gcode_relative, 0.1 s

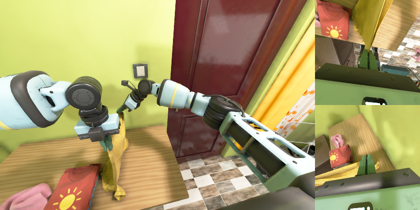R 582 84 304, 19 73 -65, 97 -24 1, 3. L 356 103 308, -6 -2 -100, -1 -100 2, 3. Base. Head -12 33. Camera 94 -18 634, 82 -17 -55, -21 -98 0

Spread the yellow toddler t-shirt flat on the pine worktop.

T1 G91 G1 X0.0 Y-6.6 Z-5.6 A-0.4 B-0.1 C0.6 S0.0
T2 G91 G1 X-0.1 Y-6.8 Z-5.4 A0.2 B0.0 C0.0 S0.0
